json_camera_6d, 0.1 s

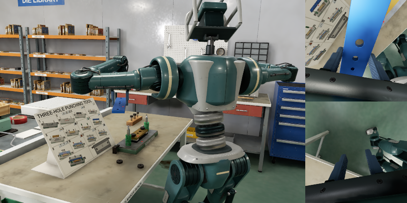R 452 -18 1564, -3 98 20, 36 20 -91, 42. L -166 8 1334, -3 98 21, 100 1 7, 58. Base. Camera 561, 2 -98 -21
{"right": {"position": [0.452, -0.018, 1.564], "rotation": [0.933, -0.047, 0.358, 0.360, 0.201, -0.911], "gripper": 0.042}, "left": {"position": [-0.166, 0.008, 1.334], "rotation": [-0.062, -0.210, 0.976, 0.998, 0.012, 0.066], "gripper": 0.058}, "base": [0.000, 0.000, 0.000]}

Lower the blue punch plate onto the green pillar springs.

{"right": {"position": [0.451, -0.018, 1.564], "rotation": [0.933, -0.048, 0.358, 0.360, 0.202, -0.911], "gripper": 0.042}, "left": {"position": [-0.166, 0.006, 1.333], "rotation": [-0.061, -0.209, 0.976, 0.998, 0.012, 0.065], "gripper": 0.048}, "base": [0.035, -0.027, 0.125]}
